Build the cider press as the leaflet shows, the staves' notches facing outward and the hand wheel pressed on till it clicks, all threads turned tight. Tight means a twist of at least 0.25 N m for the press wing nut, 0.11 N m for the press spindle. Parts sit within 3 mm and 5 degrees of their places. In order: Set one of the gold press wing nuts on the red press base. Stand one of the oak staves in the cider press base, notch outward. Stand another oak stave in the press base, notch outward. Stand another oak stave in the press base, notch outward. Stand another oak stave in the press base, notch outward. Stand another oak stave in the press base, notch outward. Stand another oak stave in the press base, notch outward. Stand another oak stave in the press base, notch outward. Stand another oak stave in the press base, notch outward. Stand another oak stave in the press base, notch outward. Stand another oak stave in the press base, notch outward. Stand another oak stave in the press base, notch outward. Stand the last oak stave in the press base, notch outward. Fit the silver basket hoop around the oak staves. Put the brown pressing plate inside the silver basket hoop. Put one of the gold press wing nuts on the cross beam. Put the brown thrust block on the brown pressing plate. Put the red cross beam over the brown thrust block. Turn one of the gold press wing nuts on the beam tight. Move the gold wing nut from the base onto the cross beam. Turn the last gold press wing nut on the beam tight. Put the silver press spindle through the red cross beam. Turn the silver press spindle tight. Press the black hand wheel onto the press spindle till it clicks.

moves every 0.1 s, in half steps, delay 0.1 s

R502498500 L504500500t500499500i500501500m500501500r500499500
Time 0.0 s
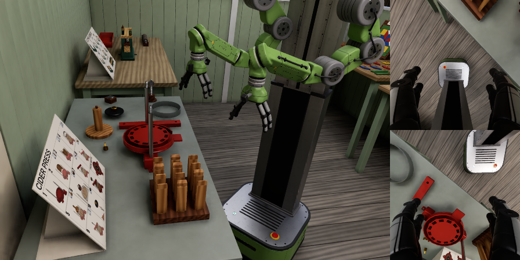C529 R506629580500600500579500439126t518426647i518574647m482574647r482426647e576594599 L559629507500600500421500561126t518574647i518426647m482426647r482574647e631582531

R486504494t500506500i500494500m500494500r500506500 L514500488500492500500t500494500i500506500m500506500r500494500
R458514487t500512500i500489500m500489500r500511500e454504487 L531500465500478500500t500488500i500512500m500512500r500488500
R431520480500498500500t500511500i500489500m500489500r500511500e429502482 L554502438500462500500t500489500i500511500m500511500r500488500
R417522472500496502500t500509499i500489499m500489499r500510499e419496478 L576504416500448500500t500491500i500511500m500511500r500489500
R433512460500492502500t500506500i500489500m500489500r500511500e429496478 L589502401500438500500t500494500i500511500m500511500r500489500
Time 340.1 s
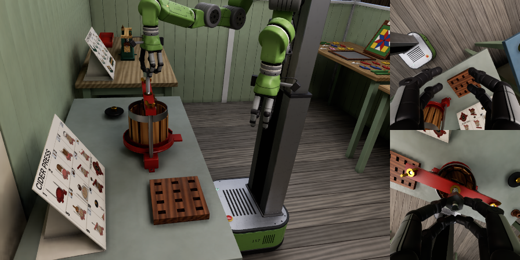C529 R459598546501600500447501585026t518479646i518521647m482507642r482493642e514547600 L556602458500600500465500406049t519533647i518468647m482467647r482533647e577564529

R506498486500612500500t501507498i500489497m500506502r500494502
R502498484500616500500t500505499i500491498m500507503r500493503
R498500484500618500500t500504499i500493498m500507502r500493502
R496498486500616500500i500494498m500506501r500494501
R494500488500616500500t500503499m500505501r500496501
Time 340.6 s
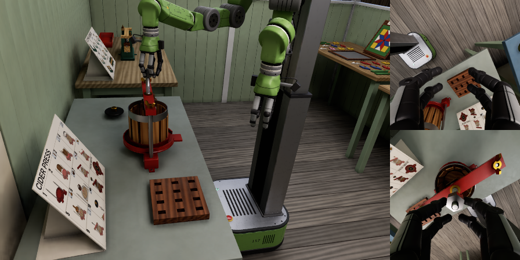C529 R460598542500600500543500590027t518479647i518523647m482515645r482485645e513551596 L556602458500600500465500406049t519533647i518468647m482467647r482533647e577564529

R490500490500616500500t500502500i500495499r500497501
R488498494500616500500t500505499i500491498m500498500r500502500
R486498498500616500500t500507497i500488496m500494498r500506498
R484500500500618500500t500507498i500489497m500495499r500505499
R484498504500618500500t500505499i500492498m500499500r500501500
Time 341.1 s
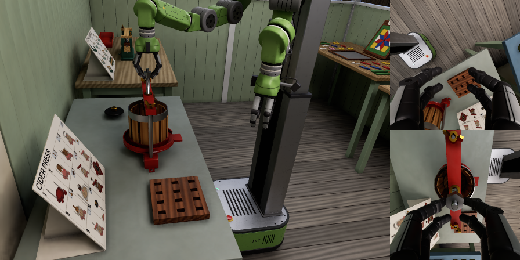C529 R456599539500600500600500510026t518479647i518521647m482515645r482486645e510551593 L556602458500600500465500406049t519533647i518468647m482467647r482533647e577564529

R486498508500616500500t500504499i500493499m500503501r500497501
R486498510500616500500t500504499i500495499m500504501r500496501
R488498514500616500500t500503499m500504501r500496501
R493500518500616500500i500496499m500503501
R495500520500618500500r500497501
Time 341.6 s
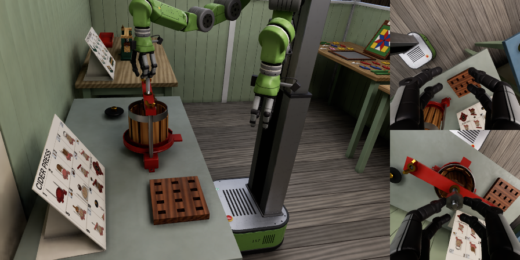C529 R452599541501600500560500420027t518478647i518521647m482518646r482483646e507551593 L556602458500600500465500406049t519533647i518468647m482467647r482533647e577564529

R499500520500618500500i500497499m500502500r500498500
R503500520500616500500
R507498520500616500500i500496499
R509500520500616500500t501506498i500493498m500496499r500504499
R513500518500618500500t501509497i500488496m500492498r500508498
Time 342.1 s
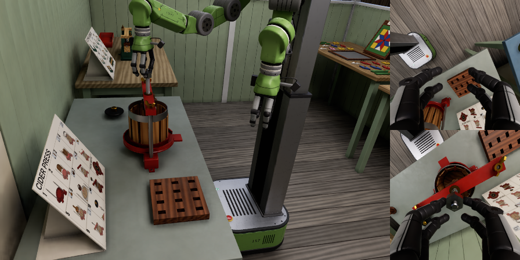C529 R452599546500600500462500408027t518478647i518521647m482520646r482481646e507556596 L556602458500600500465500406049t519533647i518468647m482467647r482533647e577564529

R514498516500616500500t500510497i500487496m500491497r500509497
R518498513500616500500t500509497i500488496m500495498r500505498
R518498509500608498500t500507498i500491497m500501500r500499500
R516498506500596498500t500505499i500493498m500504502r500496502
R512498504500570500500t500503499i500496499m500502501r500498501
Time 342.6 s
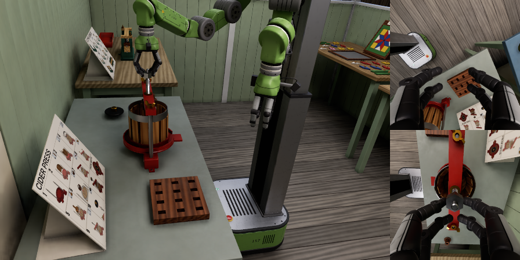C529 R455599548500600499402500482026t518479647i518521647m482513644r482488644e509561598 L556602458500600500465500406049t519533647i518468647m482467647r482533647e577564529

R508498504500534500500t500501500i500499500m500498499r500502499
R502498502500492500500t500499500i500501500m500498499r500502499
R494498502500452500500i500501500m500500499r500500499
R490498500500420500500t500498500i500502500m500502500r500498500
R488498498500398500500t500497500i500502500m500503500r500497500
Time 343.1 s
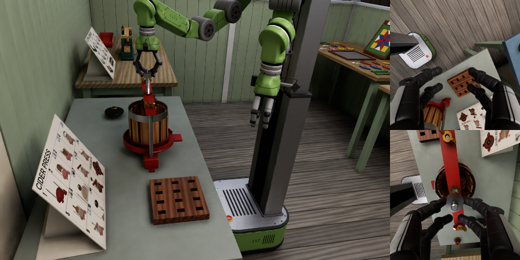C529 R455599548500600500401500484030t518477647i518523647m482513643r482487644e509562598 L556602458500600500465500406049t519533647i518468647m482467647r482533647e577564529

R488498496500386500500t500491499i500508499m500512501r500488501
R488498492500384502500t500491499m500513502r500486502
R492496490498384502500t500495499i500505499m500512502r500488502
R496498488498382500500t500501500i500501500m500507502r500493502
R500498486500384500500m500504501r500496501
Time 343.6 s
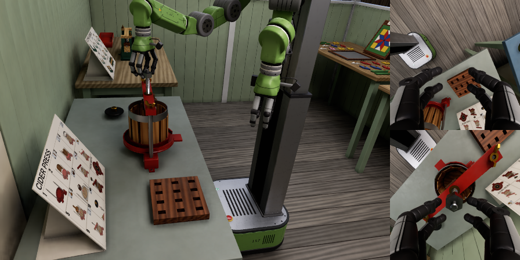C529 R452599546500600500461500408047t518468646i518531646m482527645r482473646e507557596 L556602458500600500465500406049t519533647i518468647m482467647r482533647e577564529

R502496484500384500500
R506496486498384500500
R510498488498384500500
R512498490498382502500
R514498492500382502500
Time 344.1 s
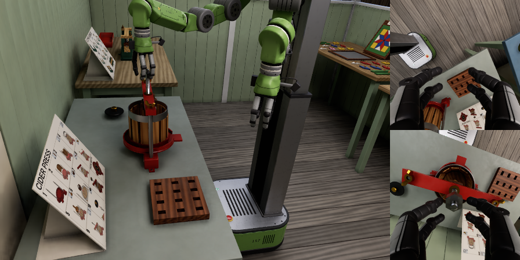C529 R452599541501600500559499419044t518470647i518530647m482529646r482470646e507552594 L556602458500600500465500406049t519533647i518468647m482467647r482533647e577564529

R518498493500384500500
R520498495500384500500
R520498501498384500500
R520498505498384500500
R520498509500384500500
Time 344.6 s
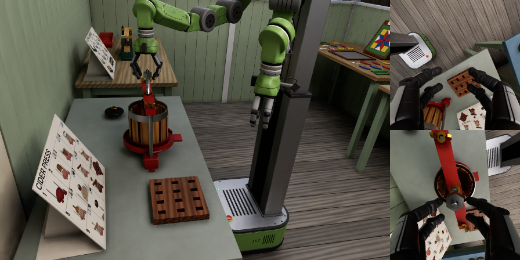C529 R456599539500600500600500510044t518470647i518530647m482529646r482470646e509551593 L556602458500600500465500406049t519533647i518468647m482467647r482533647e577564529

R518498511500384502500e512508506
R516498514500382502500
R514498516500382500500
R511498520500382500500
R507498522500384500500
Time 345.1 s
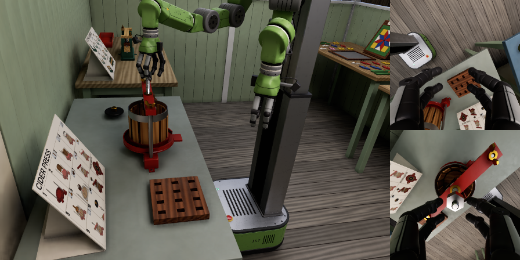C529 R460599542500600500542500591044t518470647i518530647m482529646r482470646e513553596 L556602458500600500465500406049t519533647i518468647m482467647r482533647e577564529

R503498522500384500500
R501500520500382500500
R497498518500390500500t500505500i500495500m500495500r500505500
R494498516500404500500t500507500i500493500m500494500r500507500
R496498512500430500500t500507498i500490498m500491498r500510498
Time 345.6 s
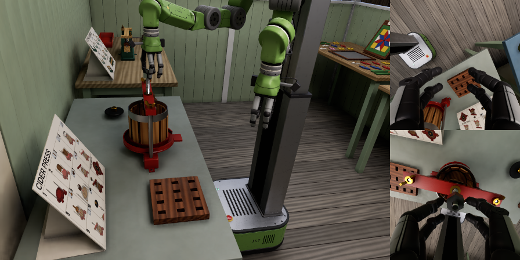C529 R459599546500600500447500585039t518473647i518528647m482527646r482473646e514550599 L556602458500600500465500406049t519533647i518468647m482467647r482533647e577564529

R500500508500466500500t500501500i500499500m500499500r500501500
R502498504t500504501i500501501m500497501r500503501
R502498502500500500500t500504499i500493498m500495499r500506499
Rt500514495i500478492m500480493r500521492
Rt500516493i500474489m500477490r500523490
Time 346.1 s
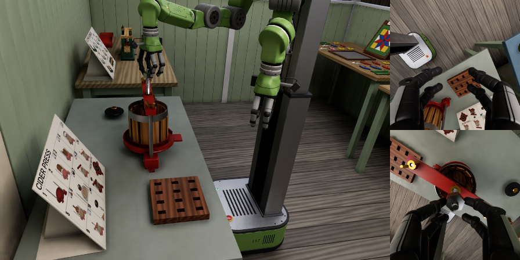C529 R459599547500600500429500570029t518478646i518524646m482519645r482482645e514548600 L556602458500600500465500406049t519533647i518468647m482467647r482533647e577564529

Rt500512496i500479493m500487495r500513495
R504496502500514500500t500520492i500469487m500486494r500513494
R506496498500538500500t500515494i500476490m500493497r500507497
R508496494500570500500t501514495i500479493m500496499r500504499
R510496488500596502500t501515494i500477491m500494497r500506497
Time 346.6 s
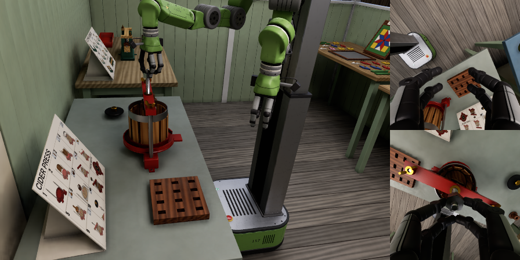C529 R459599547501600500443500582026t518479646i518521646m482506641r482495640e514549600 L556602458500600500465500406049t519533647i518468647m482467647r482533647e577564529

R508498486500614502500t501519492i500472488m500489494r500511494
R504498484500620500500t500522490i500467484m500484491r500516491
R500498484498620500500t500525488i500463480m500480488r500519488
R496498484500620500500t500528485i500459476m500477485r500523485
R492496488500622500500t500531483i500455472m500474482r500526482
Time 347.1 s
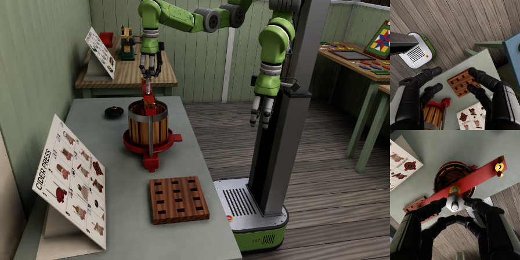C529 R460600542500600500538500592025t518480645i518521646m482506640r482495640e513552596 L556602458500600500465500406049t519533647i518468647m482467647r482533647e577564529

R490496490500622500500t500530484
R488496492500620502500
R486496496500620502500
R486496500500620500500
R484496504500620500500
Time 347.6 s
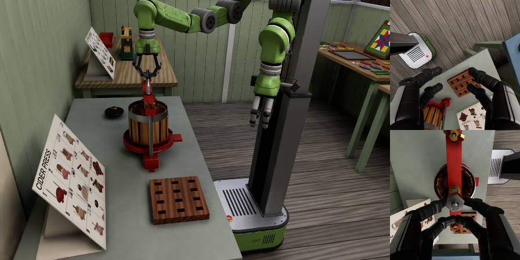C529 R456600540501600500600499501025t518480645i518521646m482506640r482496640e509552593 L556602458500600500465500406049t519533647i518468647m482467647r482533647e577564529

R484496506500622500500
R486496510500622502500
R490496514500620502500
R492496516500620500500
R495496518500622500500
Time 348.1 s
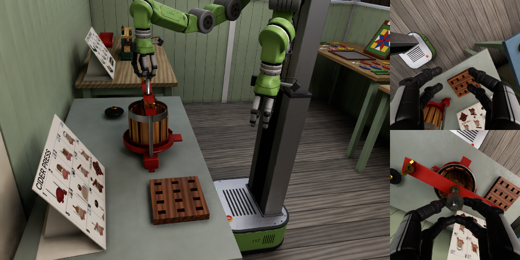C529 R452600541500600500558500418025t518480645i518521646m482506640r482496640e507553594 L556602458500600500465500406049t519533647i518468647m482467647r482533647e577564529

R499496520500620500500
R503496520500612500500
R504496516500594498500
R504496514500576498500
R506496510500560500500
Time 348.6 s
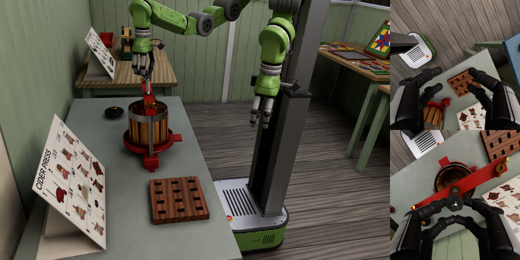C529 R451600545500600500467500405025t518480645i518521646m482506640r482496640e507556596 L556602458500600500465500406049t519533647i518468647m482467647r482533647e577564529

R506496508500546500500
R506496506500536500500
R504496506500532500500
R506496506500530500500
R506496506500528500500
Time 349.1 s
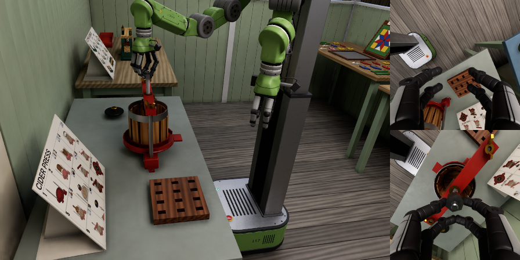C529 R452600547500600500435500424025t518480645i518520646m482506640r482496640e508558597 L556602458500600500465500406049t519533647i518468647m482467647r482533647e577564529

R506496506500528500500
R506496506500530498500
R506496506500530498500
R506496506500530500500
R506496506500530500500
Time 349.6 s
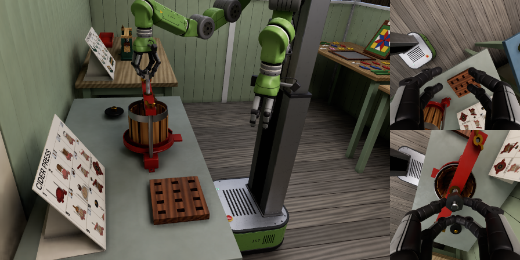C529 R453600548500600500418500443024t518480645i518520646m482506640r482496640e508560597 L556602458500600500465500406049t519533647i518468647m482467647r482533647e577564529

R506496504500530500500
R506496504500530500500
R506496504498530500500
R506496504498530500500
R506494504500530500500
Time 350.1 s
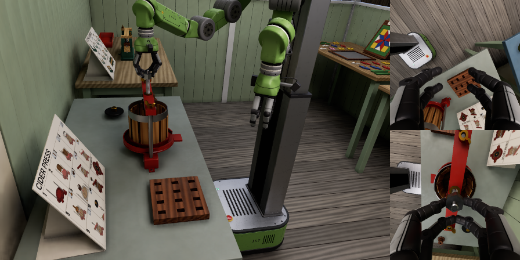C529 R454600548500600500406500466024t517480645i518520645m482506640r482496640e509561598 L556602458500600500465500406049t519533647i518468647m482467647r482533647e577564529

R508494504500532500500
R508496504500532500500
R506496504500532500500
R506496506500528500500
R502496504500492500500
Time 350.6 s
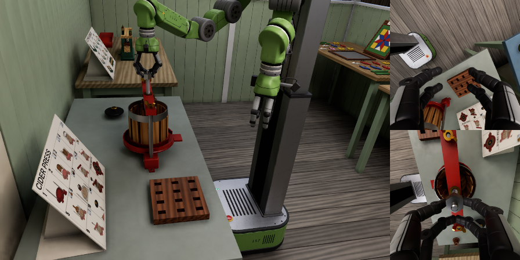C529 R455600548500600500400500491023t516480645i518519645m482506640r482496640e510562598 L556602458500600500465500406049t519533647i518468647m482467647r482533647e577564529

hold
hold
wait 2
Rt501519492i500472487m500483491r500516491
Rt500503499i500494499m500497499r500503499
R504494504t500499500i500501500m500501500r500499500
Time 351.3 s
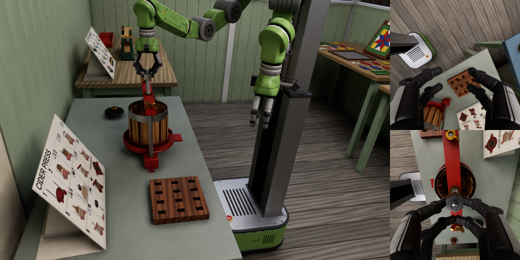C529 R455600548500600500401500484024t517480645i518520646m482506641r482496640e509562598 L556602458500600500465500406049t519533647i518468647m482467647r482533647e577564529

R504490504t500499500i500501500m500501500r500499500
R504470504t500498500i500501500m500501500r500499500
R502448506t500501499i500498499m500499499r500501499
R502446512t500498500i500500499m500501500r500499500
R501464528500498500500i500501500m500509503r500490503
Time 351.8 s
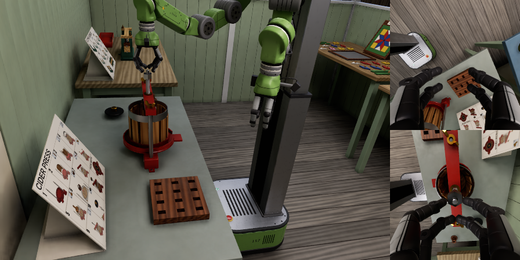C529 R455593548500600500401500485028t517478645i518522646m482508641r482493641e509559597 L556602458500600500465500406049t519533647i518468647m482467647r482533647e577564529

R500496560500496500500t501498501i500503500m500513504r500486504
R497524592500494500500t501499501i500502501m500513504r500486504
R494548618500494500500i500502501m500509503r500490503
R492560628500492500500
R494570632500492498500m500503501r500497501
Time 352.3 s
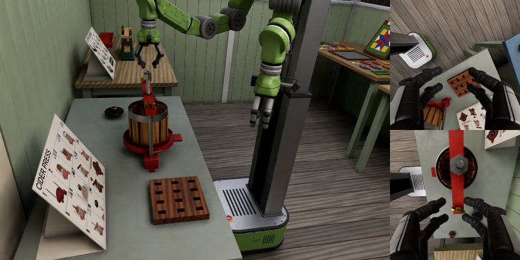C529 R454599571499600499402499480033t518476646i518525647m482523646r482477646e513565612 L556602458500600500465500406049t519533647i518468647m482467647r482533647e577564529

R494574628502492498500r500498501
R492572618502492500500
R493566604502492500500
R494550576500494500500
R498534552500496500500t500499500
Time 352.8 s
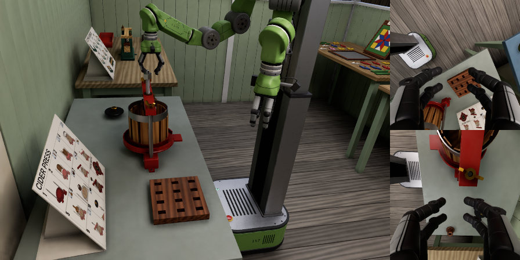C529 R452615597500600499404500474033t518476646i518525647m482524647r482475647e518577626 L556602458500600500465500406049t519533647i518468647m482467647r482533647e577564528

R499514526
hold
hold
hold
R502500502
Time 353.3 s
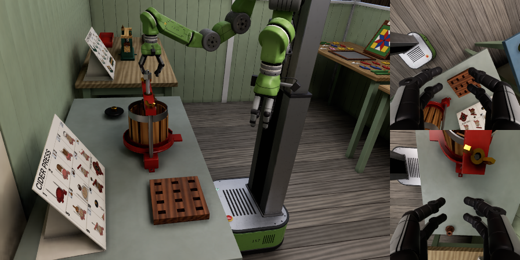C529 R451618602500600499404500472034t518475646i518525647m482524647r482475647e519580629 L556602458500600500465500406049t519533647i518468647m482467647r482533647e577564528

hold
B505500500
B514500500
B525499500
B535499500
